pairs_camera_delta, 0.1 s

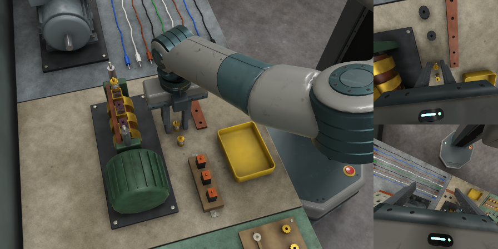R 53 -512 753, -1 53 85, 52 73 -45, 128. L -26 2 883, -2 54 84, 96 -22 16, 32. Camera 763, 2 -53 -85

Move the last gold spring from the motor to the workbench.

R: position x=+0 y=+0 z=+0 rotation rx=+0.0 ry=-0.1 rz=+0.0 | L: position x=+0 y=-9 z=-14 rotation rx=+0.0 ry=-0.1 rz=+0.1
